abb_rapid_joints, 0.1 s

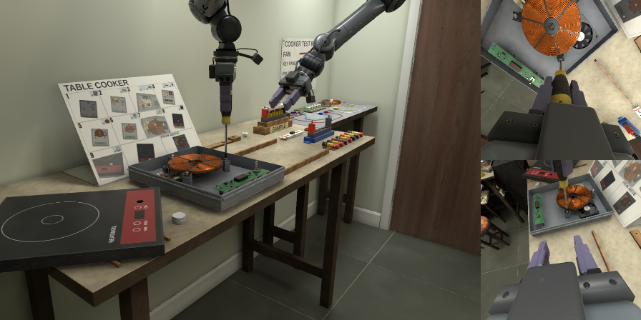R joints 38 36 -88 77 -20 19 28, 399 -36 990, 6 84 -55, 100 -7 0, 46. L joints 40 30 -63 78 -76 -40 157, 443 180 1006, 0 -1 -100, 57 -82 1, 31. Torso joints 730. Base. Camera -270 1019 1195, 59 -75 -30, -78 -62 2
T_ROB_R: MoveAbsJ [37.7,36.0,-87.6,76.8,-20.3,19.0,28.0], vmax, fine, tool0;
T_ROB_R: g_MoveTo 46.2;
T_ROB_L: MoveAbsJ [39.9,29.5,-62.7,78.0,-76.1,-39.7,157.4], vmax, fine, tool0;
T_ROB_L: g_MoveTo 31.2;
Set_torso [730.2];
Set_base [0.0,0.0,0.0];

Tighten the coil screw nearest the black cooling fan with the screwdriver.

T_ROB_L: MoveAbsJ [40.1,29.5,-63.5,77.2,-75.2,-39.0,153.1], vmax, fine, tool0;
T_ROB_L: g_MoveTo 0.0;
Set_base [0.0,-0.1,0.0];
